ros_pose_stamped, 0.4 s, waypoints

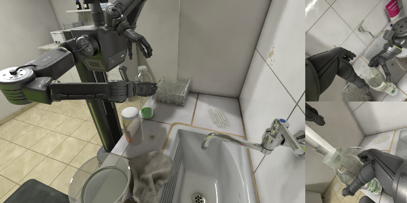R 376 -187 1085, -41 86 -31, 91 35 -23, 81, tips 13 -16 100, 17 94 102, 3 94 103, -10 95 100, -24 92 83. L 357 -176 1207, 20 -5 -98, -95 24 -21, 81, tips 13 10 103, 18 -89 104, 3 -90 105, -11 -90 102, -24 -88 86. Camera 647 -743 1396, -32 76 -56, 93 35 -6
right_pose: {position: {x: 0.3761, y: -0.1873, z: 1.0848}, orientation: {x: -0.510, y: -0.629, z: -0.250, w: 0.531}}
right_gripper: {position: 0.0806}
right_thumb: {thumb_x: 0.0130, thumb_y: -0.0161, thumb_z: 0.1000}
right_index: {index_x: 0.0175, index_y: 0.0938, index_z: 0.1018}
right_middle: {middle_x: 0.0033, middle_y: 0.0939, middle_z: 0.1031}
right_ring: {ring_x: -0.0105, ring_y: 0.0945, ring_z: 0.0997}
right_little: {little_x: -0.0239, little_y: 0.0920, little_z: 0.0827}
left_pose: {position: {x: 0.3568, y: -0.1759, z: 1.2075}, orientation: {x: -0.611, y: 0.785, z: -0.083, w: 0.062}}
left_gripper: {position: 0.0806}
left_thumb: {thumb_x: 0.0127, thumb_y: 0.0103, thumb_z: 0.1033}
left_index: {index_x: 0.0177, index_y: -0.0890, index_z: 0.1043}
left_middle: {middle_x: 0.0033, middle_y: -0.0895, middle_z: 0.1052}
left_ring: {ring_x: -0.0105, ring_y: -0.0901, ring_z: 0.1021}
left_little: {little_x: -0.0236, little_y: -0.0879, little_z: 0.0857}

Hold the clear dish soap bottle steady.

right_pose: {position: {x: 0.3709, y: -0.1764, z: 1.0814}, orientation: {x: -0.511, y: -0.629, z: -0.250, w: 0.531}}
right_thumb: {thumb_x: 0.0130, thumb_y: -0.0117, thumb_z: 0.1017}
right_index: {index_x: 0.0175, index_y: 0.0912, index_z: 0.1022}
right_middle: {middle_x: 0.0033, middle_y: 0.0926, middle_z: 0.1032}
right_ring: {ring_x: -0.0105, ring_y: 0.0945, ring_z: 0.0998}
right_little: {little_x: -0.0239, little_y: 0.0925, little_z: 0.0823}
left_pose: {position: {x: 0.3571, y: -0.1752, z: 1.2069}, orientation: {x: -0.610, y: 0.786, z: -0.083, w: 0.062}}
